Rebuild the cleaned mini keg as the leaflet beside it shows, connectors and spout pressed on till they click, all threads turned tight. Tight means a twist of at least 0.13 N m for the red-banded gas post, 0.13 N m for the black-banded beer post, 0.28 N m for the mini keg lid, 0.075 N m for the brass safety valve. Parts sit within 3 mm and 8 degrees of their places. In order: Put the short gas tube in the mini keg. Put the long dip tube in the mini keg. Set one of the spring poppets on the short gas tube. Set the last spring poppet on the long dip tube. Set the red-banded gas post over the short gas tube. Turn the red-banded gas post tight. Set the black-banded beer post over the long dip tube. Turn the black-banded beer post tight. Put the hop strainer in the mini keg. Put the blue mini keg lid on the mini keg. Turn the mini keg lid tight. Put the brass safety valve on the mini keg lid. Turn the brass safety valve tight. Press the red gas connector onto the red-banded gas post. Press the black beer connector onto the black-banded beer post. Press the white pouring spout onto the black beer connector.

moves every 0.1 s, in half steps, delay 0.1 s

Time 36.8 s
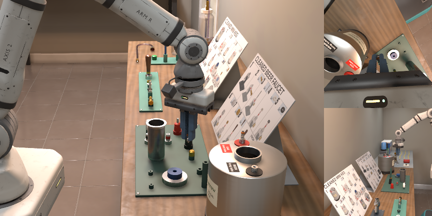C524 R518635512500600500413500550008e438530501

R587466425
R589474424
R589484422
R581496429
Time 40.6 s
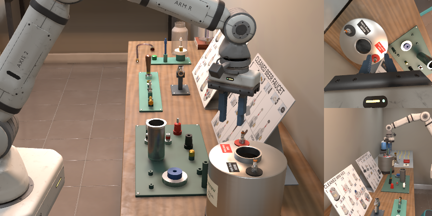C524 R540623512500600500414500550034e453537500

R453524620
R453528618
R452530616
R452534616
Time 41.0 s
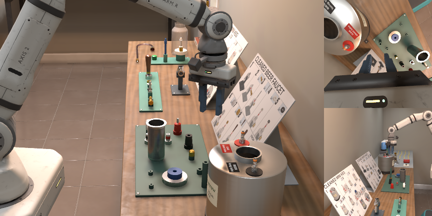C524 R530629537500600499414500550034e448536509

R452540616
R454542614
R454546612
R454550610
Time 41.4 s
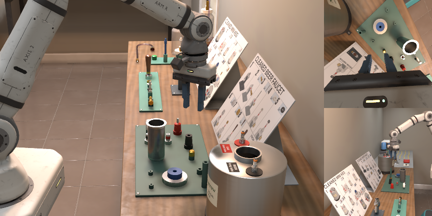C524 R520637561500600499414500550034e447537519

R456556610
R458560608
R460568602
R462574596
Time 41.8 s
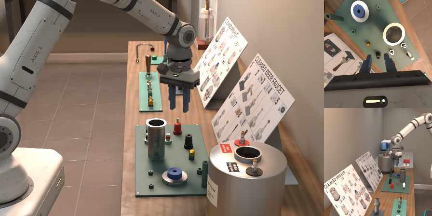C524 R511649584500600499414500550034e449542532

R465582583502500500500
R475586565
R484574541
R493550518
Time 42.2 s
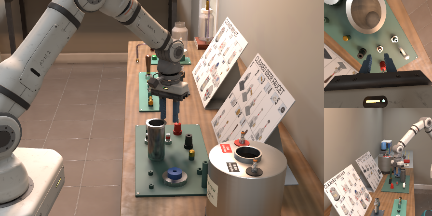C524 R504666600500600499414500550034e452552545

R498524504
hold
hold
R500500500
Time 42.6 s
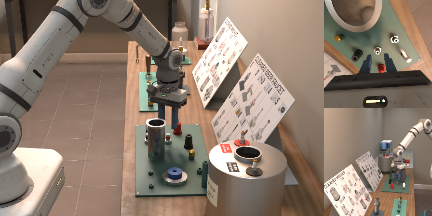C524 R504671601500600500414500550034e453555548

hold
hold
hold
hold
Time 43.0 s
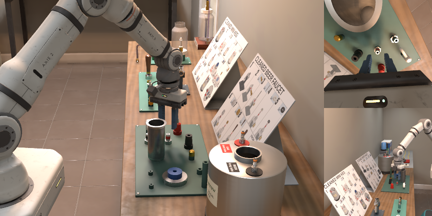C524 R504671601500600500414500550034e453555548

hold
hold
hold
hold
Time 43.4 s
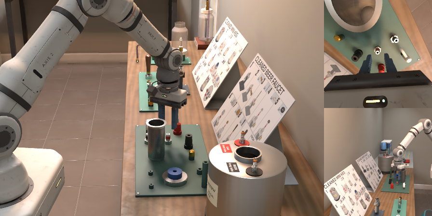C524 R504671601500600500414500550034e453555548

hold
hold
R498514498
R498530494
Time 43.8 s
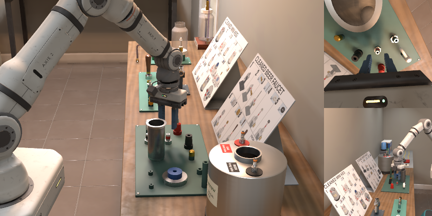C524 R504671601500600500414500550034e453555548

R500540494
R500538498
R500532500
R500524500
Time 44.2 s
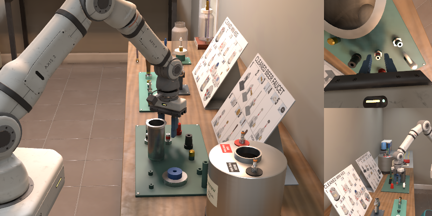C524 R504679600500600500414500550034e455558550

R500512500
R500504500
hold
R500500500500500500475
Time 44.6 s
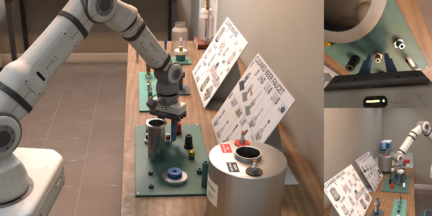C524 R504682600500600500414500550034e456560551

hold
hold
hold
hold
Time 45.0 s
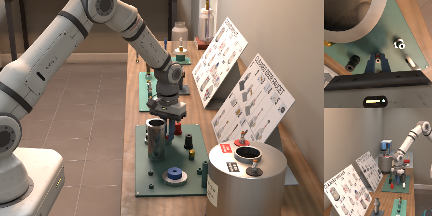C524 R504682600500600500414500550014e456560551

hold
R500498500500500500494
R500490500
R500482500
R500476500
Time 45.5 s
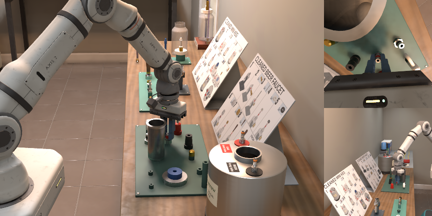C524 R504681600500600500414500550014e456560551

R500476500
R500482500
hold
hold
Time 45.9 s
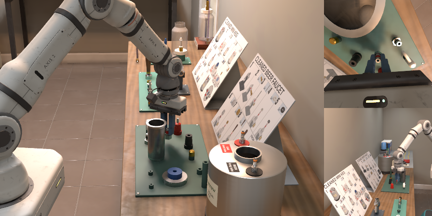C524 R504677600500600500414500550014e455558550

hold
R506474488500494500500
R515446473500486500500
R528422449500470500500
R539418426500454500500
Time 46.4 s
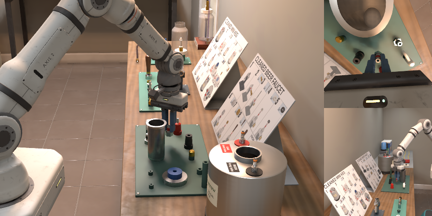C524 R505672598500600500411500546014e454554547

R549418412500444500500
R550422406498442500500
R552428404498442500500
R554432402498442500500
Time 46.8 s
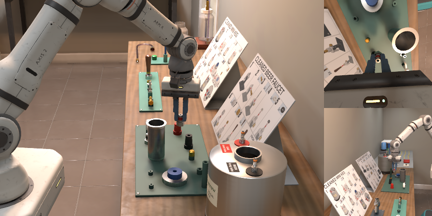C524 R514655581500600501401500511014e452545534

R556436400498442500500
R556438398498442500500
R556440398498440498500
R556442396498438498500
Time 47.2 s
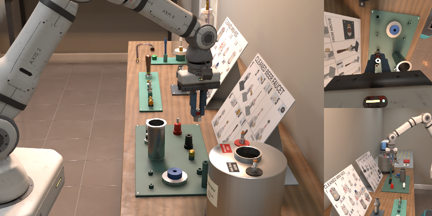C524 R526641560499600500405499469014e453541522

R556446396498438500500
R558450394498438500500
R560456394498436500500
R558462396498434500500
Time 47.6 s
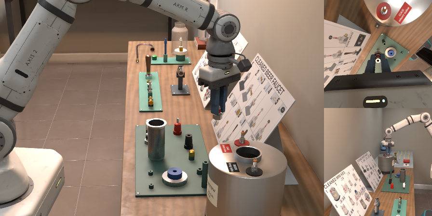C524 R538629538500600500428500431014e455540512

R550476408500440500500
R539492428500452500500
R522506457498472500500
R509510484
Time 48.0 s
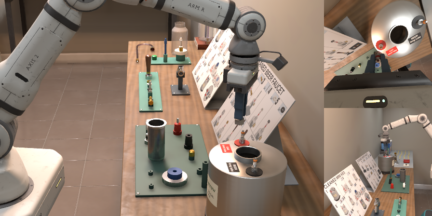C524 R549624519499600500462500407014e460542505

hold
R500502500
hold
hold
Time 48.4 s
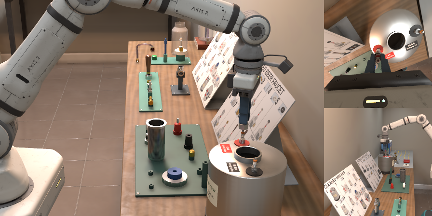C524 R550626517499600499466499406014e461543504

R498506500
R498514500
R500522500
R500524500
R498522500
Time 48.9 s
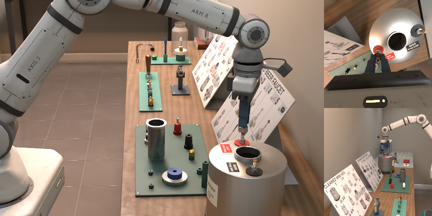C524 R550628517500600499466499406014e462544504

R500516500
R500508500
hold
hold
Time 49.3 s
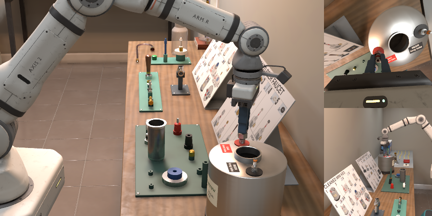C524 R550632517500600499466499406014e463544504

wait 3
R500500500
R500502500
hold
R498502498
R498504498
